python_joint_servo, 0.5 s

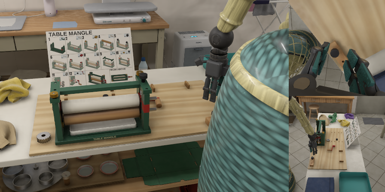R joints 167 31 -41 134 -44 -20 -1, 378 -557 146, 0 0 -100, -8 -100 0, 45. Torso joints 658. Base. Camera 65 462 706, 46 -74 -49, -84 -54 2
arm.servo_j([2.917, 0.547, -0.711, 2.347, -0.767, -0.353, -0.020])
arm.gripper.move(0.045)
torso.move(0.658)
base.move(0.000, 0.000, 0.000)

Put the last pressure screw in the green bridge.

arm.servo_j([2.884, 0.551, -0.725, 2.362, -0.796, -0.302, -0.007])
